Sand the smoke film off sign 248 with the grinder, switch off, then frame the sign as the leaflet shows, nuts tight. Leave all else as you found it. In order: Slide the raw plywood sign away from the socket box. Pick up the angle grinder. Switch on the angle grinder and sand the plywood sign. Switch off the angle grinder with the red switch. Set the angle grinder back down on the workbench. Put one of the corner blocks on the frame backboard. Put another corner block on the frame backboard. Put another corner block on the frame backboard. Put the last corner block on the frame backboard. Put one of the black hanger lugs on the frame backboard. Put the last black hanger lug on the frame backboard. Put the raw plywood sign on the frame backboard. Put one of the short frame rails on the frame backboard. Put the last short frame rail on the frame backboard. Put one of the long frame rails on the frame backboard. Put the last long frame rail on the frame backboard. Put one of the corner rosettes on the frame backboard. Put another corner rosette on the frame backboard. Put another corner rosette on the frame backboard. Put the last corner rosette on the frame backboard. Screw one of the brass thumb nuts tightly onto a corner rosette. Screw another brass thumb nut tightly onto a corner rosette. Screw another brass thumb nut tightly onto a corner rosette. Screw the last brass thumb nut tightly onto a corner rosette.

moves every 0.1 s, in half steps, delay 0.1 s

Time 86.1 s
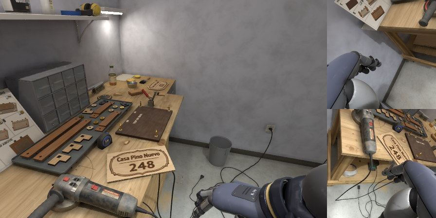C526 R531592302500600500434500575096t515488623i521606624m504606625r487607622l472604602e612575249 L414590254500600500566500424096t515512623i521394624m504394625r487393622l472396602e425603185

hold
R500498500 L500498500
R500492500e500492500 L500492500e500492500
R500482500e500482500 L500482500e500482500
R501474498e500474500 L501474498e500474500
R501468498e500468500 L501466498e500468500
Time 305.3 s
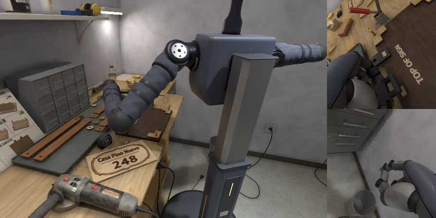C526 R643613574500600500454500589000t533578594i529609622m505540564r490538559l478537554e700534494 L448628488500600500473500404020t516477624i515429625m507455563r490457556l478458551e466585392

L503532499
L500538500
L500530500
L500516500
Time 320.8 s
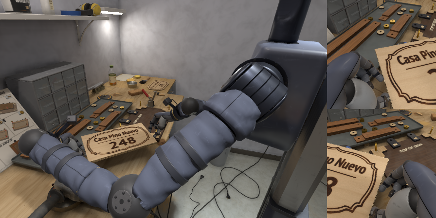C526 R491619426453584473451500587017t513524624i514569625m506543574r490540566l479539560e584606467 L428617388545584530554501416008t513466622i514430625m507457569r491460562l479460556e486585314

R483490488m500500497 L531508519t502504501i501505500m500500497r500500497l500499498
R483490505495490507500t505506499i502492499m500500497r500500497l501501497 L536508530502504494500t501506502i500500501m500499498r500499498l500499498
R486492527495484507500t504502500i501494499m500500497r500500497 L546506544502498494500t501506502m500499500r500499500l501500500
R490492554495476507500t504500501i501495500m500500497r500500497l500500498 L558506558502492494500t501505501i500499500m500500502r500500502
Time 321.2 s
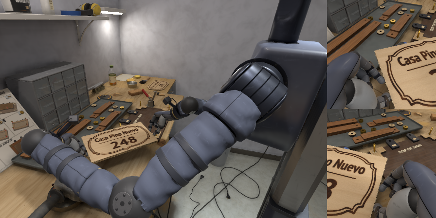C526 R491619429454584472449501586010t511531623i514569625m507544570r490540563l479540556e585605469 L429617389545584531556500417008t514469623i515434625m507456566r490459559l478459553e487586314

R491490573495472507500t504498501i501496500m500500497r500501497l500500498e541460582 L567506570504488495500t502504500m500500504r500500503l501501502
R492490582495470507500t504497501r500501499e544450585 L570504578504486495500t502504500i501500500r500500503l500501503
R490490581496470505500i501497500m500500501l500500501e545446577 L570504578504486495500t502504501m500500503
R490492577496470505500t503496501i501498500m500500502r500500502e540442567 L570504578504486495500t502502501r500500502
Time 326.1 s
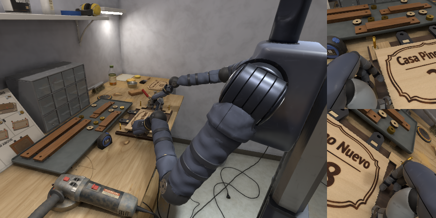C526 R493638524498600495403500524016t512526624i514573626m506543573r490541565l479539559e594570507 L478635453510584554598500481016t512473624i514428626m507456572r490459564l478460558e513610344

R494508492507494498500 L511498540500508500500
R496510492508494496500 L511498542499506502500
R496510492508496496500 L511500542497506501500
L511500536489506502500
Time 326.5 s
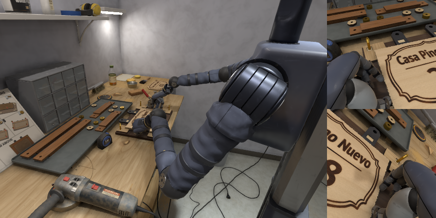C526 R494638527501600504403500525016t512526624i514572626m506543573r490541565l479539559e593569507 L478636457510586551598500480016t512474624i514428626m507456572r490459564l478460558e512610349

R494510481 L511502529482506504500
R492512480 L510504527484506503500
L508504526489508500500
R492512480496496501500 L508506526493508502500
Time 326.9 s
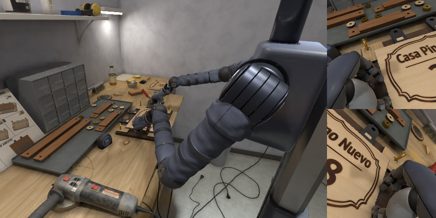C526 R494638528502600507403500525017t512526624i514572626m506543573r490541565l479539559e593569507 L477636459508592539598500480016t512474624i514429625m507456573r490459564l478460558e511608356

L506506525494508500500
R492514480496496499500e496498499 L506508525494508500500
L506506525494508500500
R493514478 L508506524489506500500
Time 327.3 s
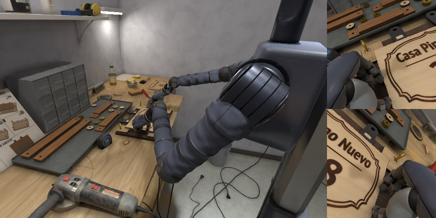C526 R494638528501600507403499526017t512526624i514572626m506543573r490541565l479539559e593569507 L477637459506595531598501478016t513475624i514431625m507456573r490459564l478460558e509606359

L511504523487504502500
L512506521485504501500
L512506519485504501500
R493514483496494499500 L509506512489504500500
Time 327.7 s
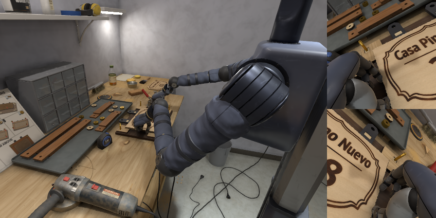C526 R494638528501600507404499526017t512526624i514572626m506543573r490541565l479539559e593569507 L477638459504598520598500478016t512474624i514430625m507456573r490459564l478460558e509604365

R495512490 L505504504494504500500
R497510497498494499500 L503502499494504500500
R499510502501496498500 L500500494493502502500
R504508508 L498498489493500502500m500500501
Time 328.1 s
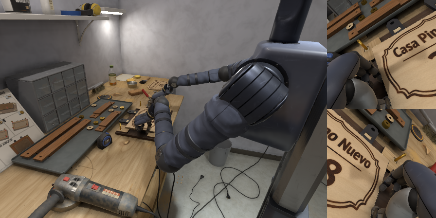C526 R494638528501600507403499525017t513525624i514570626m506543573r490541565l479539559e593569507 L478638459503599513597500477016t513474624i515430626m507456573r490459564l478460558e508603367

R505502510501498498500 L495494485491500501500
R502474507i500499500 L496474488487500502500t500501500i500499500m500500502r500500502l500500501e481484510
R500450500t501499500i500501500m500501502r500499501l500500501 L498452493482500504500
R499440496 L498444493479502505500t500501500
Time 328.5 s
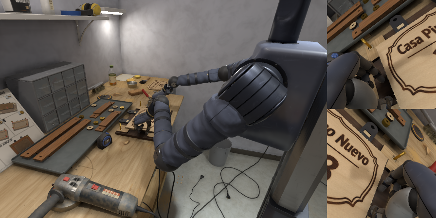C526 R494637530502600508403500523015t514525625i515569626m506543573r490541565l479539559e593568508 L477636456502600505597500477015t515474624i515431625m507456574r490459565l478460558e507602367

R503446499 L501448496479502505500
R502468501 L501468498486500504500
R500490500i500499500
R498498499
